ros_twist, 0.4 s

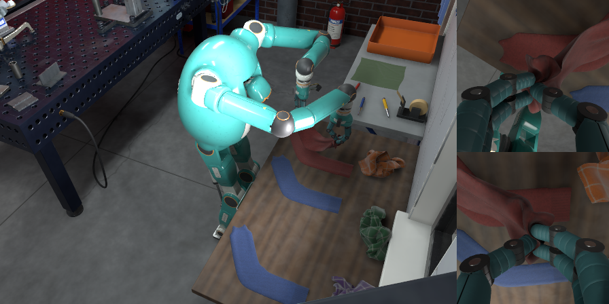R 513 -35 946, 0 0 -100, 100 -5 0, 0, tips 0 -5 142, 12 6 145, -12 6 145. L 315 89 945, 0 1 -100, 51 -86 0, 0, tips 0 6 142, 12 -6 145, -12 -7 145. Base. Camera 650 -1306 2078, -33 64 -70, 91 42 -4

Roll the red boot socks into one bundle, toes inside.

right_twist: {linear: {x: -0.013, y: -0.032, z: -0.022}, angular: {x: 0.00, y: 0.00, z: 0.01}}
right_gripper: {position: 0.000}
right_thumb: {thumb_x: 0.000, thumb_y: 0.000, thumb_z: 0.000}
right_index: {index_x: 0.000, index_y: 0.000, index_z: 0.000}
right_middle: {middle_x: 0.000, middle_y: 0.000, middle_z: 0.000}
left_twist: {linear: {x: -0.012, y: -0.036, z: -0.023}, angular: {x: 0.00, y: 0.00, z: 0.01}}
left_gripper: {position: 0.000}
left_thumb: {thumb_x: 0.000, thumb_y: 0.000, thumb_z: 0.000}
left_index: {index_x: 0.000, index_y: 0.000, index_z: 0.000}
left_middle: {middle_x: 0.000, middle_y: 0.000, middle_z: 0.000}
cmd_vel: {linear: {x: 0.000, y: 0.000}, angular: {z: 0.000}}
